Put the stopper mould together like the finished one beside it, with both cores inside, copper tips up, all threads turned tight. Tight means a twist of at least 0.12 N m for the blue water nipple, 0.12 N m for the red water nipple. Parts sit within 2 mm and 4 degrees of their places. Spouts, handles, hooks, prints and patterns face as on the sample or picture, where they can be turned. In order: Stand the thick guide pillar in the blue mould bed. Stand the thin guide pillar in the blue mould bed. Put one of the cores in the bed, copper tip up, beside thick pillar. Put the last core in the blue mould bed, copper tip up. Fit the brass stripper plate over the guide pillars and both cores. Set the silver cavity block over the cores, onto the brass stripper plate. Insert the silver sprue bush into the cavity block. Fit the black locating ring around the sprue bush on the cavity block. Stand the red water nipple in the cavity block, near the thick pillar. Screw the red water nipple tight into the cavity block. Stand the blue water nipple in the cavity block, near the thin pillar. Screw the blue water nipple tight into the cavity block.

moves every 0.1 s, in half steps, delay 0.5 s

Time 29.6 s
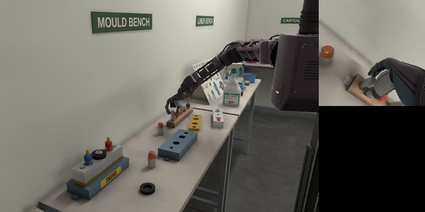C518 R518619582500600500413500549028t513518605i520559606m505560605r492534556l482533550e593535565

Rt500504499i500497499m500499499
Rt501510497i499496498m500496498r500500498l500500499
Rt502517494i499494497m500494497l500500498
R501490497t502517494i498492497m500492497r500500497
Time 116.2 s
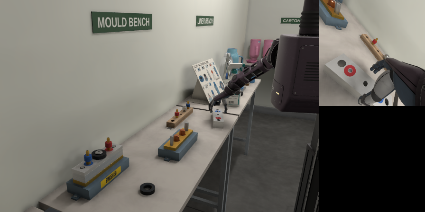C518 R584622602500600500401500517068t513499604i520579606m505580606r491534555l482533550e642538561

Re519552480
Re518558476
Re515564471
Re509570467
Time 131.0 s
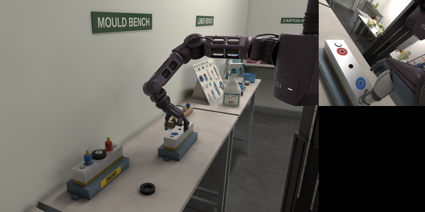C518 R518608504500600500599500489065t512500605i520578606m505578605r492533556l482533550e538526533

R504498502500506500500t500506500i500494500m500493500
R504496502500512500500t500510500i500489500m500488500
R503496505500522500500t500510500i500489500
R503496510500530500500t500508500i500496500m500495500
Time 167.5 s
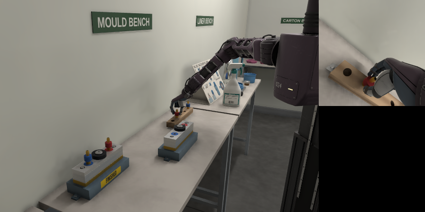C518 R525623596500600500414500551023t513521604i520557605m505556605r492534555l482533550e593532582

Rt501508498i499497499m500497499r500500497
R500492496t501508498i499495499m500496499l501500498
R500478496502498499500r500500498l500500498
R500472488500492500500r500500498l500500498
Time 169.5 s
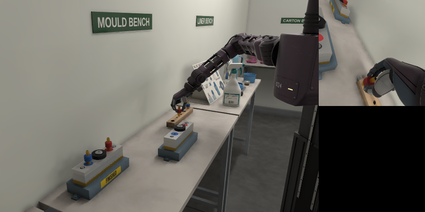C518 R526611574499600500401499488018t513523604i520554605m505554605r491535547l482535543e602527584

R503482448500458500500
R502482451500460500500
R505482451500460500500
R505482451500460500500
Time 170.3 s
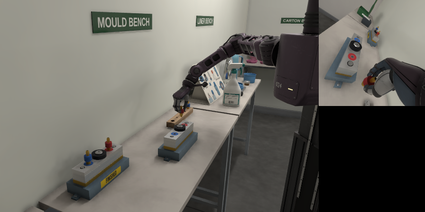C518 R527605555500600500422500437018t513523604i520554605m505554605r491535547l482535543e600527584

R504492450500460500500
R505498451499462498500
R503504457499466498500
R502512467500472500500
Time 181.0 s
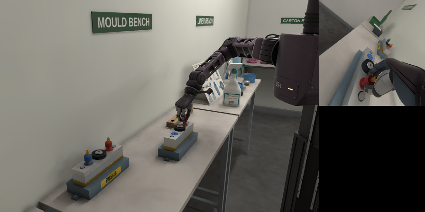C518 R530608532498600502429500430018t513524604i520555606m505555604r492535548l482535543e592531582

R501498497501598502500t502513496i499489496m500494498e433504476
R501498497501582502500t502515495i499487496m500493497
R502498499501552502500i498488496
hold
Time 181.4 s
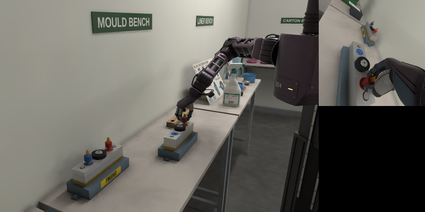C518 R530608532499600503404500470018t513524604i520555606m505555604r491536547l482535543e593531582

Rt502516495
Rt502517494i498488496
R503498498500500500500t502518494m500493497
hold
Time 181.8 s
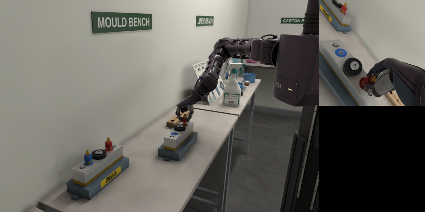C518 R530608532501600503405500533017t513524604i520554605m505554604r491536547l482535543e579532577

hold
Rt501511497i499492498m500495499
R501498497500498500500t500503500i500498500m500499500
R501498497500490500500t500498500i500502500m500501500
R502498499500480500500t500496500i500503500m500503500
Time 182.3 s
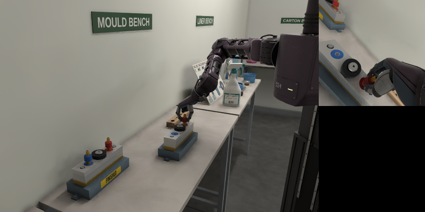C518 R530608532501600503406500535017t513524604i520555605m505554604r491536547l482535543e578532577

R502498499500460500500t500495500i500505500m500505500
R502500499500440500500
R501500497500418500500i500503500m500502500r500499501l500500501
R502500499500404500500t500498500m500501500r500500503l500500502
R502498499500408500500m500501501r500499503l500498504
R499498498498422501500r500498504l500499503
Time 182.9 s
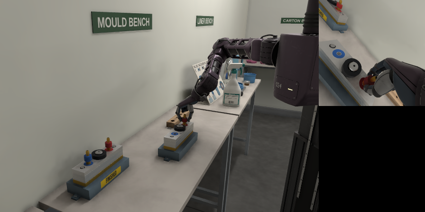C518 R530608532501600503404500528022t513522604i520557606m505556604r491536547l482535543e580532578

R498498497500432500500m501501501r500498505l501498504
R499498498501436502500m501501500r500499504l501499503
R499500498500434500500r500500503
R499500498500434500500
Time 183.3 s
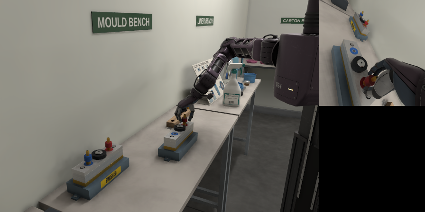C518 R530608532500600504403501478029t513518604i520561606m505560604r492535548l482535544e591532582

R500500496500434500500r500500501l500500501
R502500495500422500500r500500501
R502498495500406500500
R502496495497392499500
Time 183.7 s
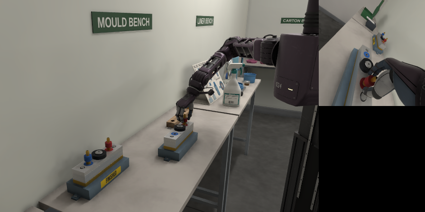C518 R530608532498600503424501434031t513518604i520561606m505561605r492534553l482533548e593531582

R500498496497386499500
R500500496498384501500e417504459
R501500497500382500500
R501498497502388499500
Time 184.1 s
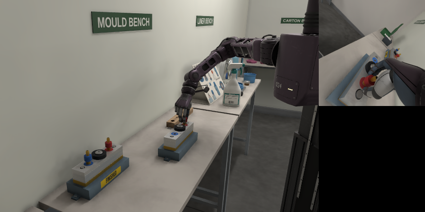C518 R530608532497600502462501408031t513518604i520561606m506561605r492534555l482533550e588531581

R502500496502394499500e427492447
R502500496501398502500e426462443
R502498499501396502500
R501498502503396501500
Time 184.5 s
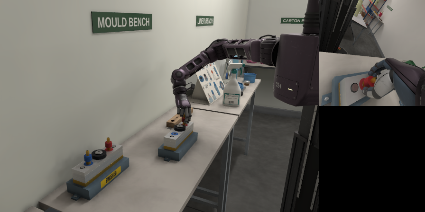C518 R530608532497600498535499406031t513518604i520561606m506562605r492534555l482533550e574533575

R501498502502410499500e449452439
R500498500500434500500
R502498499500464500500
hold
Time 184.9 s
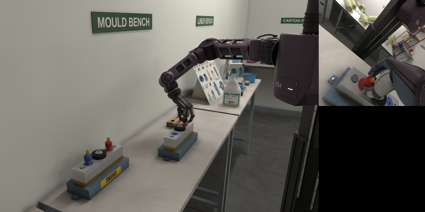C518 R530608531499600496589499454031t513517604i520561606m506562605r492534555l482533550e559531565

hold
hold
Rt500502500i500496500m500498500
Rt500505500i500494500m500495500
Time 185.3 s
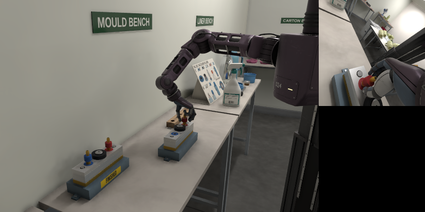C518 R530608532501600496599500514031t513517604i520561606m506562605r492534555l482533550e549522553

R502500499500502500500i500494500
R502500499500504500500t500504500m500495500
R502498499500510500500t500501500m500499500e500498500
R502498499501520502500t501508498i499495498m499497498r500500499l500500499e502498503
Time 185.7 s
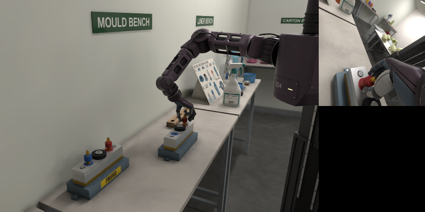C518 R530608532501600496598500519031t513517604i520561606m506561605r492534555l482533550e549521553

R502498499501540502500t501516495i499491497m499494497r500500497l501500498
R503500498500560500500t501514496i499492498m500495498
R503500498500586500500t502514496i499491498m500496499l501501498e539528549
R503498498500602500500t503515496i499490497m500496499r500500498l501500498e557534564
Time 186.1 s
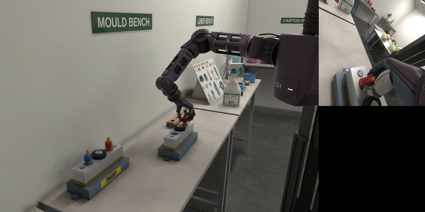C518 R530608532501600496599499517022t513521605i520556606m506556605r492534555l482533550e549522553

R504498500500612500500t503517495i498490497m500495499r500500498
R503500498500616500500t504520494i498489497m500494498r500500498l500500498
R503500498500618500500t505519494i498490497m500495498r500500498l500500498
R504498500500616500500t505517495i499491497r500500498
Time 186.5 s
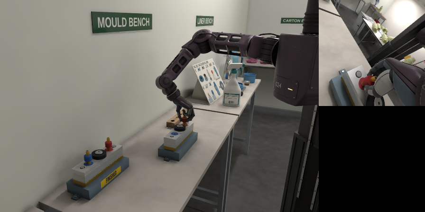C518 R530608532500600497599500486018t512523604i520554605m505553604r492534553l482533548e551522555

R504498500500614500500t505514496i499492498m500497499r500500498l500500498
R503500498499612503500t505512497i499493498m500498499r500501498
R505500497499606503500t505511497i499494498l500501499
R506500499501598502500t505510498
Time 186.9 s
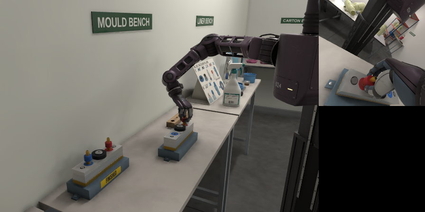C518 R529608532498600498562500421017t511523604i520553605m505553604r492534551l483533546e562527568

R505500497500586500500t505509498m500498499r500501499
R505500497500576500500t505510498i498492498m500496499l500501499
R505500497498568501500t505513496i498490497m500495498
R505500497500564500500t505515496m500494498r499501499
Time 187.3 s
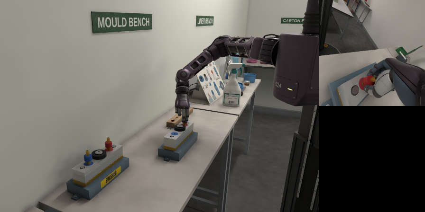C518 R529608532497600501489500401018t511523604i520554606m505553604r492534548l482533544e579529578

R506500494500566500500i498489497
R506500494501568502500t505514496
R504500495501570502500
R504500495501580502500
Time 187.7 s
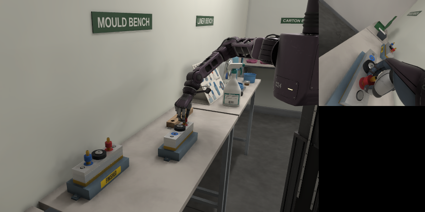C518 R529608532498600502433500426018t512524604i520555606m505554604r492535547l482535543e592531582

R502500495500594500500t505512496
R502498495501596502500
R502498495501584502500
R502498495501558502500e456512479
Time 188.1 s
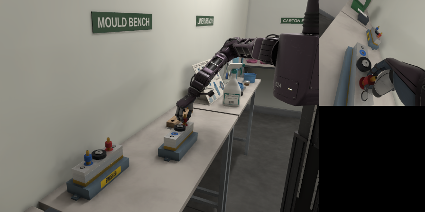C518 R530608532499600503407500463018t512524604i520556606m505554604r491536547l482535543e593532582

Rt503512497i499490497m499496499
hold
Rt502512497
Rt502511497m500497499
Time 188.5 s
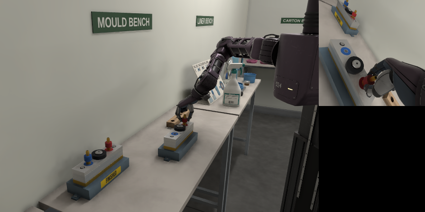C518 R530608533501600503403500523018t514524604i520555606m505553604r491536547l482535543e581531578

Rt501508498i499493498m500498499
Rt501503500i500498500m500499500
R502498495500498500500t500499500i500501500m500501500
R502498495500490500500t501497500i500503500m500503500
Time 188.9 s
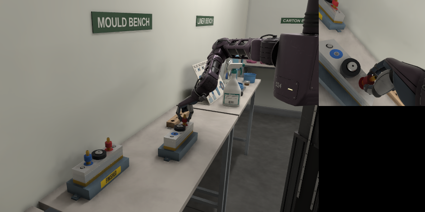C518 R530608532501600503406500535018t514524604i520555606m505553604r491536547l482535543e579532577

R502500496500480500500t501495500i500505500m500505500
R502500499500462500500t500494500i500506499m500506500r500500503l500500502
R502500499502440499500t499496500i500504499m501506500r500499503l500499502
R500498500500416500500i500501499m501503500r500498506l501498505
R502500499500402500500r500499504l500499503
R502500499498408501500t499500500r500500503
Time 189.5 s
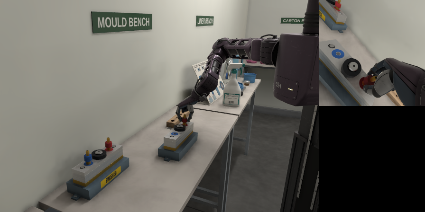C518 R530608532501600503405500531023t514522604i520558606m504556605r491536547l482535543e579532577

R499498498498424501500r500500502l500500501
R499498498500434500500l501500501
R499500498500436500500r500500502
R499500498501436502500l500500501
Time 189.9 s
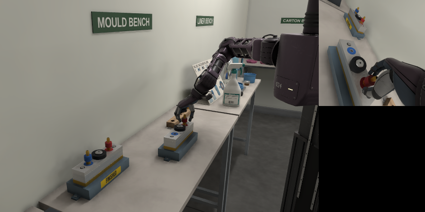C518 R530608532500600504403501477032t513517604i520562605m505562605r491534552l482533547e591531582

R499500498501436502500l500500501
R500498496500436500500l500500501
R502498495499424498500
R502498495499404498500l501500501
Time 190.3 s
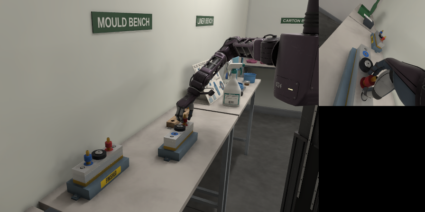C518 R530608532499600503425501434032t513517604i520562605m505562605r491534554l482533548e593531582

R502498495498390501500
R500498496498384501500
R500500496498382501500e414508457
R501500497500382500500r500499500
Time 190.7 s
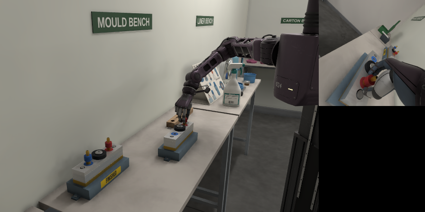C518 R530608532497600502454501411032t513517604i520562605m505562605r491534555l482533549e590531581

R501498497502388499500
R502500499502396499500e428492449
R502500496502398499500e423462440
R502498499501392502500
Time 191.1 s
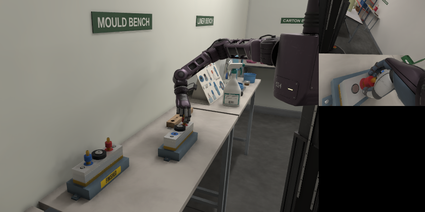C518 R530608532497600498535499406032t513517604i520562605m505562605r491534555l482533550e574533575

R500498500501394502500
R501498502503410501500e450452441
R503498501502434499500e464464453
R502498499500464500500
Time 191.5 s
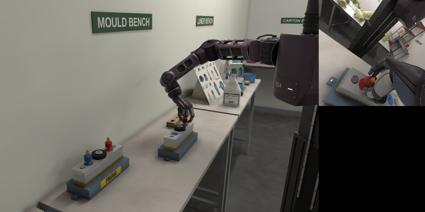C518 R530608532499600496584499446032t513517604i520562605m505562605r491534555l482533550e563533568

hold
hold
Rt500502500i500499500m500499500
R503500498500502500500t500505500i500496500m500496500
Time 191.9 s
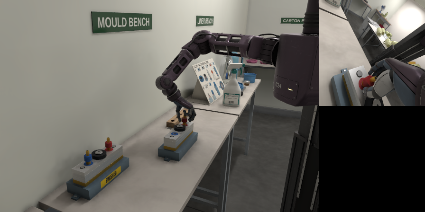C518 R530608532501600497600500510032t513517604i520562605m505562605r491533555l482533550e550523555

R503500498500504500500
R502500499500506500500t500504500i500496500m500496500
R502498499501510502500t500499500i500496500m500496500
R502498499500518500500t500501500i500501501m500501501
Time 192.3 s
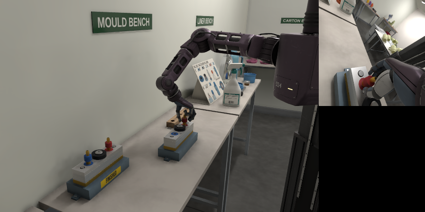C518 R530608532501600496598500520032t513517604i520562605m505562605r491533555l482533550e548521552

R503498498500538500500t501506499i499499500m500499500
R503500498500562500500t501515496i499495498m500495498r500500498l500500498
R502500499500586500500t502522493i499490497m499491496e538526547
R504500500500604500500r500500497
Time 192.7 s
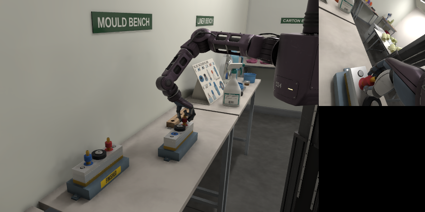C518 R530608532501600496599500517024t513521604i520558605m505558605r491533555l482533550e548521553

R504498500500614500500t503520494i499491498l501500498
R506498499500616500500t505519494m500495499r500500498
R506498499500618500500r500500498l501500498
R506498499500616500500r500500498l500500498
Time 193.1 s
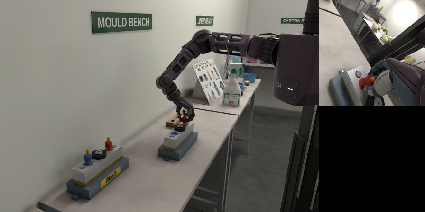C518 R529608531499600496598500478018t511524604i520555604m505553603r491533554l482533548e553524558

R506498499500618500500r500500498
R506500499500614500500t506517495i498493498m500496499r500500498l500500498
R506500499500606500500t506515496m500497499r500501498
R506500499500596500500t506514496l500501499
